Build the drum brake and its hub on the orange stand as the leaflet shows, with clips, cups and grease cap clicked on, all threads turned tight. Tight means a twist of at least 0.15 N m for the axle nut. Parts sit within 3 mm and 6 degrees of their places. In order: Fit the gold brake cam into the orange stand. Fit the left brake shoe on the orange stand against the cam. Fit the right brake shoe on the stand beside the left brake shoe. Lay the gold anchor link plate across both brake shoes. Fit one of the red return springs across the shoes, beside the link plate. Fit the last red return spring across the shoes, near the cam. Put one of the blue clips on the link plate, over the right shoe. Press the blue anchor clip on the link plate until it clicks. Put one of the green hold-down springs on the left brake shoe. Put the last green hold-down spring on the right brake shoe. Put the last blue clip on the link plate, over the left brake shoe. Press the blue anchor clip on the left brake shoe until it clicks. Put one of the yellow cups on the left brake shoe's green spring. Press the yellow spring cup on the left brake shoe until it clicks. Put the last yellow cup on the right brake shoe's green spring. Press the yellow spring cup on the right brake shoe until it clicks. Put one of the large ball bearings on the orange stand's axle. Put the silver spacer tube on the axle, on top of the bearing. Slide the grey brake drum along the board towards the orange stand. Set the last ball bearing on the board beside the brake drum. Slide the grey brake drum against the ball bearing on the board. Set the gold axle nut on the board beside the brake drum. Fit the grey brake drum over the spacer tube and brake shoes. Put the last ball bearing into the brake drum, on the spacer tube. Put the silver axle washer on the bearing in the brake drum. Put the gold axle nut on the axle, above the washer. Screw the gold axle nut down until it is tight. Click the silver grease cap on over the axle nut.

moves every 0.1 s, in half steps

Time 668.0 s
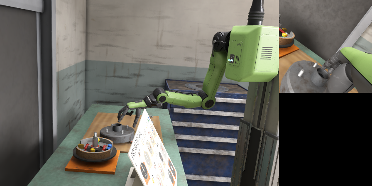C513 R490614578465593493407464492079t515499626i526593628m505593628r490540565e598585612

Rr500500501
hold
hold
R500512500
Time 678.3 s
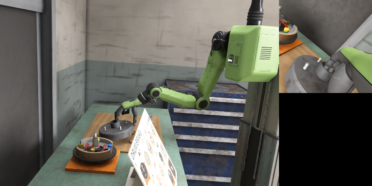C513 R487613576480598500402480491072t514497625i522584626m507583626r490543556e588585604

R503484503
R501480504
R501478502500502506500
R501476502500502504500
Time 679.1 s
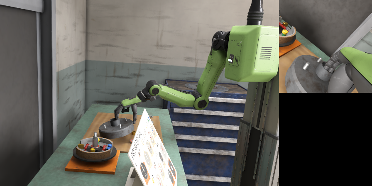C513 R487610576482598500402482493072t514497625i522584626m507583626r490543556e586585604

R501468502501502502500
R501468502
R501470504500502504500
R501474504500502504500
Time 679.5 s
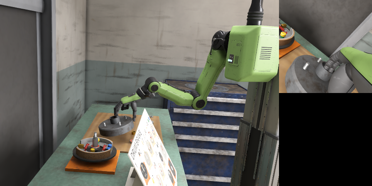C513 R486607575484599501402484494072t514497625i522584626m507583626r490543556e584584603

R503476503
R503476501t502542497i501483498m498482495
hold
R503482503
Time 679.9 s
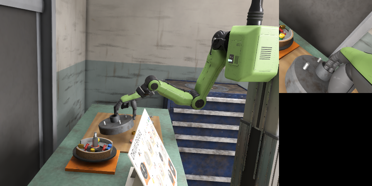C513 R486604575484599501401484495072t513497625i522584626m507583626r490543556e583584603

hold
R503484503
R503484503
hold
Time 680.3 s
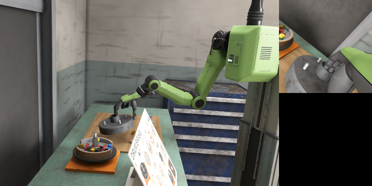C513 R486604575484599501401484495072t513497625i523584626m507584626r490543556e583584603

hold
hold
R503484503
R503480503
R503476501
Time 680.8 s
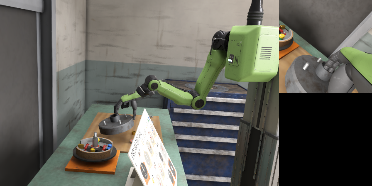C513 R486604575484599501401484495072t513497625i523584626m507584626r490543556e583584603

R502472499
R502468495
R501462491
R499456486500498504500
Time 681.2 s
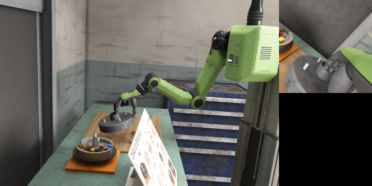C513 R486600574485599501401485495072t513497625i523584626m507583626r490543556e581583602

R496450478500496506500
R495448472500494506500
R493446466500492506500
R491444461500492504500
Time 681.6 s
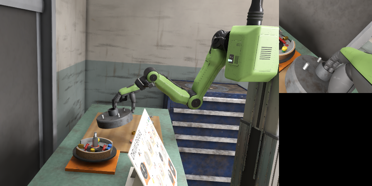C513 R484593568485599500402485490072t513497625i523584626m507584626r490543556e576582596

R488446453498490505500
R486448448498486507500
R489482444501484497500t504531488i498477495m500478495
R483490440500484496500t500486502i501501502m501501504r500499502
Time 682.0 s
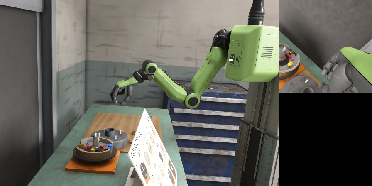C513 R481583557484599498403483480005t516542620i523563623m506562621r490543556e569579585

R484492455499488496500t499490504i501502502m501503504r500497510
R494496479i502503502m500502504
R502498495500498500500t499501501m500497501
Rt500505500i500496500m500496500
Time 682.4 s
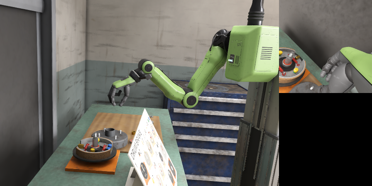C513 R479581551485599497404485475015t515532624i524562625m506561625r490540565e566577580

Rt500505500i500496500m500495500
R500502500t500504500i500496500m500495500
R499500498t500504500i500496500m500495500
Rt500504500i500496500m500495500
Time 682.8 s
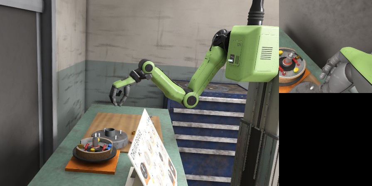C513 R479582551485599497404485475005t515537624i524558625m507556625r490540566e566577580

Rt500504500i500496500m500495500
R501502502t500496500i500503500m500506500
R498514507499502503500t500486500i500513500m500516500
R499530513497504508500t500478500i500517500m500523500
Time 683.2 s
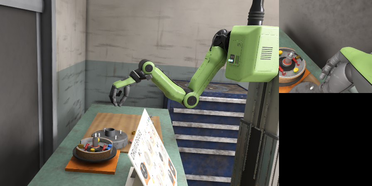C513 R479583551484599497404484476011t515534624i524560625m507560625r490540566e567578581

R500536517497504510500t500474500i499521500m500524500
R501536519497504510500t500473500i500527500m500524500
R503536518495504510500t500473500i500529500m500526500
R505538517495504510500t500483500i500518501m500519500
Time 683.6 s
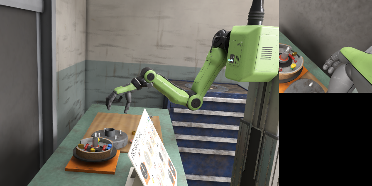C513 R478591555477597495405476479077t515500625i524593626m507592626r490540566e574581586

R505538519497504510500t500491499i500507500
R505538519497504510500i500502499
R507538519497502510500
R511538517497502508500
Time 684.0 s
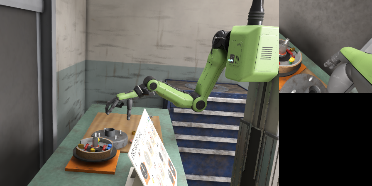C513 R479599559470595493407469482094t515492624i524599627m507602626r490540566e582584591

R510538515497502508500
R510538515497502508500i500504499
R511538513497500508500
R511538513498500507500
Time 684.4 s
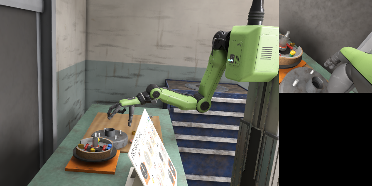C513 R482607562464593491408463484095t515491624i524601626m507602626r490540566e589586596

R510538509498500505500
R507536506
R503522503
hold
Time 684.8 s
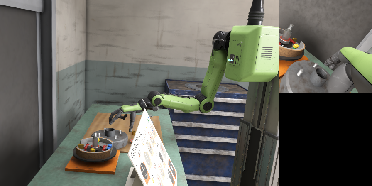C513 R483614563462592490409461484096t515491624i524602626m507602626r490540566e592587598

hold
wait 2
R499500498
R499502496
R499504496
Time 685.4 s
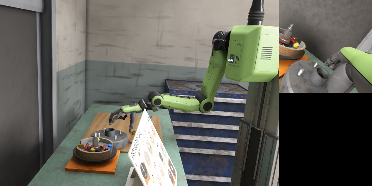C513 R483615563462592490409461484096t515491624i524602626m507602626r490540566e592587597

hold
hold
hold
R500512500501500502500
R497526499501498502500
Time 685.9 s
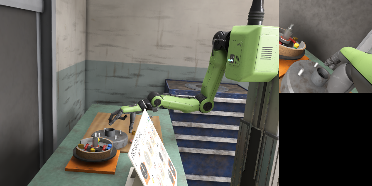C513 R483616563462592489410461484096t515491624i524602626m507602626r490540566e592587597

R500528500
R500520500
R500516500
R497514499
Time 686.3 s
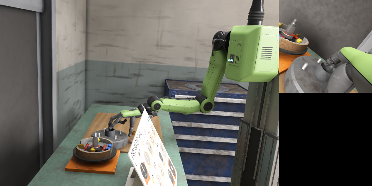C513 R483621563462592490410461483096t515491624i524602626m507602626r490540566e592587597

R497508499
R497506499
hold
hold
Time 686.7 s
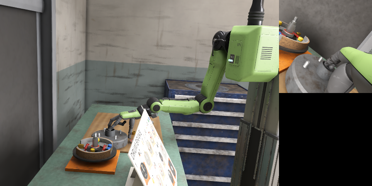C513 R482622563462592489410461483096t515491624i524602626m507602626r490540566e592587596

Rt500504500i500498500m500497500
Rt500505500i500497500m500496500
Rt500505500i500497500m500496500
Rt500499500i500496500m500496500
Ri500496500m500496500
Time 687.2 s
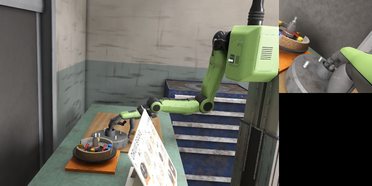C513 R482622563462592489410461483089t515495624i524598626m507598626r490540566e592587596

Ri500497500m500496500
Ri500497500m500496500
Ri500497500m500495500
Ri500497500m500495500
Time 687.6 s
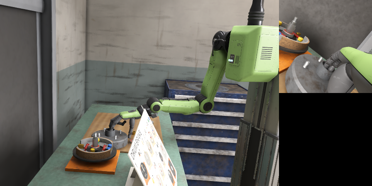C513 R482622563462592489410461483084t515493624i524592626m507591626r490540566e592587596

Ri500497500m500495500
Ri500497500m500495500
Ri500497500m500495500
Ri500497500m500495500
Ri500497500m500500499
Ri500497500
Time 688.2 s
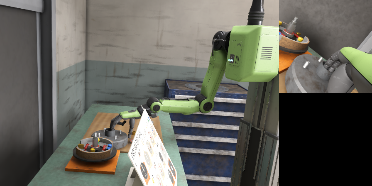C513 R482622563462592489410460483079t515493624i523588626m507585626r490540566e592587596

Ri500497500
R500500500i500496499
Rt500508502i500498500m500497500
Rt500524503i500492500m499490499r500500498
Rt501539500i499484499m499483497r500500497
Rt502542499i499481498m499481496r500500497
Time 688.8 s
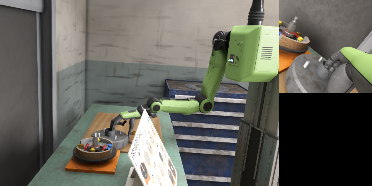C513 R482622563462592490410461483073t515496625i523584626m507585625r490540564e592587596

Rt502541498i499481498m499481496r500500497
Rt502541498r500500497
Rr500500497
Rr500501497
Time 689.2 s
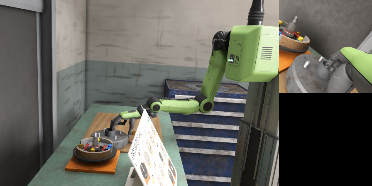C513 R482622563463592490409462483072t515497625i522583626m507584625r490541559e592587596

hold
Rr500501498
hold
Rr500501498
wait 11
R498498501
R498496501
R498494501
R498492501
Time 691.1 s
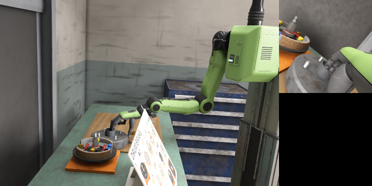C513 R482622563463592490409462483072t515496625i522583626m507583625r490543556e591587596

R499490503
R499488503499500503500
R496488501500500500500
R496486501
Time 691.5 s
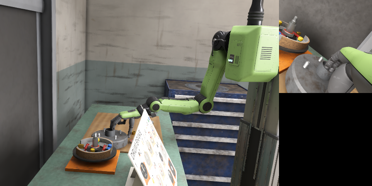C513 R482622563464593490409463483072t515496625i522582626m507583625r490543556e591587596

R499486503498502501500
R499486503
R499486503501500502500
R499486503
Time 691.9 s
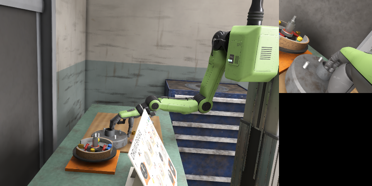C513 R481622563466594491408465484071t515496625i522582626m507583625r490543556e590586596

hold
Ri501485498r500501500
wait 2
R503488501
R503486501
hold
R503484501
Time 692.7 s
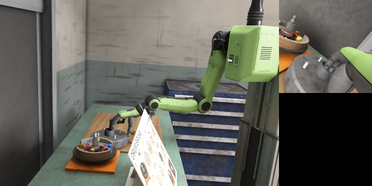C513 R481621563466594491408465484072t515496625i523581626m507583625r490543556e590586596

R501482502501500504500
R501482502501500502500
R500480500501500502500
R500480500503500501500
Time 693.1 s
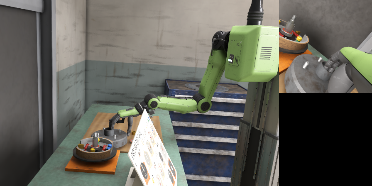C513 R481620563468595492407467483072t515496625i523582626m507583625r490543556e588586595

R500480500503500501500
R501472502503500501500
R501472502
R501476502501498504500
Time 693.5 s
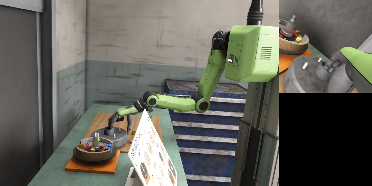C513 R480618563471596494406471482072t515496625i523582626m507583626r490543556e586586594

hold
R503482501
R503482501498500507500
hold
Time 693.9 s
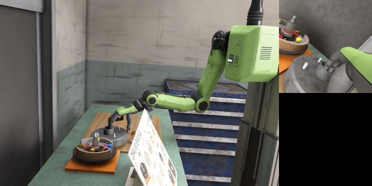C513 R480618563472596495406472482072t515496625i523582626m508583626r490543556e586585594

hold
Rt503542498m497483495
hold
hold
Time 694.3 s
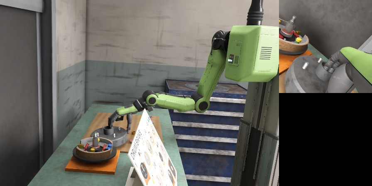C513 R480618563472596495406472482072t515495625i523582626m507583626r490543556e586585594

R503484503499500509500
R504482505
hold
R505482502
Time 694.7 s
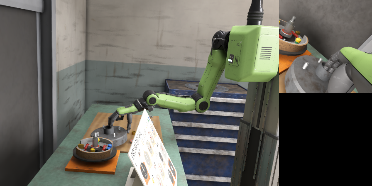C513 R480617563471596495406471481072t515495625i523582626m507583626r490543556e586586595

hold
hold
R503484501
hold
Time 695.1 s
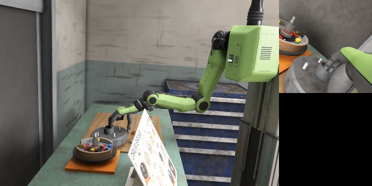C513 R480617563471596495406471481072t515495625i523582626m507583626r490543556e586586595

R501484502500500504500
R501482502
R501482502499502503500
R503482501499502503500
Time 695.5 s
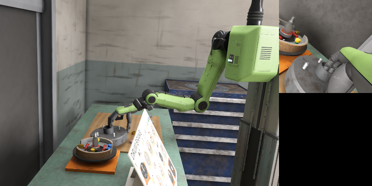C513 R480617563473596495405473482072t515495625i523582626m507583626r490543556e585585594

R502480499501502502500
R500478500501502502500
R498478501501502502500t501543498i500484498m499483495
R500478500501502502500
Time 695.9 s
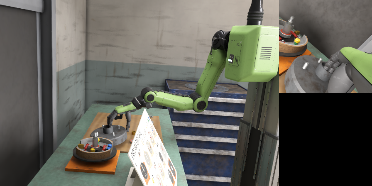C513 R479616562476597496405476483072t515495625i523582626m507583626r490543556e583585593

R500476500500502500500
R500472500500502500500
R500472500501502502500
R501472502501502502500
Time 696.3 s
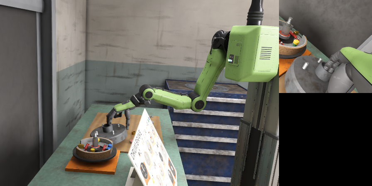C513 R478613562480598497403480484072t515496625i522582626m508583626r490543556e580584592

R501472502
R501470502501502502500
R500470500t503543498
R502470499
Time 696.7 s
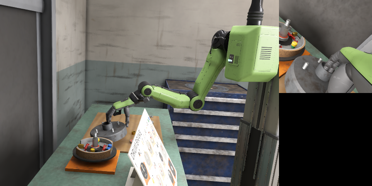C513 R478610562483598498403483484072t515496625i522582626m508583626r490543556e578583592

R504472500500500504500
R503472501
R503474501500502504500
R503474501
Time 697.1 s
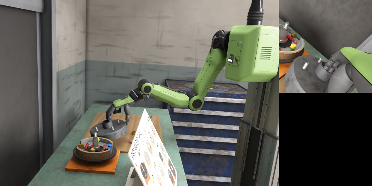C513 R478608562484599498403484485072t515496625i522582626m508583626r490543556e577583591

R503478501
R503478501
hold
R505482502
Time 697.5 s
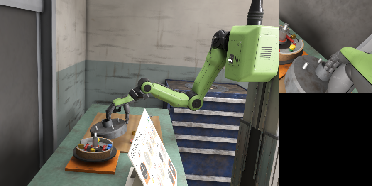C513 R478606562484599498402484485072t515496625i522582626m508583626r490543556e576582591

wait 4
R504486500
hold
R507490502t504543498
R510492503
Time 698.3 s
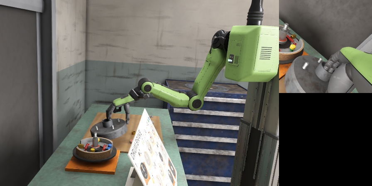C513 R478607562484599498402484485072t516496625i522582626m508583626r490543556e577583591

R514492503499500509500
R514492503
R515494505
R514496503499498509500
